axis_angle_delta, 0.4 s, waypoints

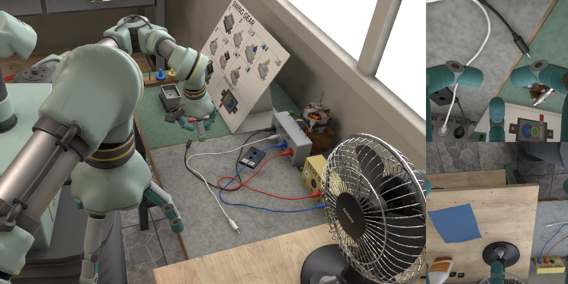R 258 -300 396, -1 0 -100, 34 94 0, 142, tips 0 -82 147, 71 41 147, -71 41 147. L 436 308 75, 14 12 -98, -90 43 -8, 33, tips 0 24 132, 21 -12 133, -22 -13 132. Camera 314 -678 881, 13 75 -65, 99 -11 7

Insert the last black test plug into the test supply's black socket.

right position: 0.0 0.0 0.0
left position: -2.3 2.1 -3.9; rotation: -0.20 0.74 0.64 7.3; thumb: 0.0 0.0 0.0; index: 0.0 0.0 0.0; middle: 0.0 0.0 0.0
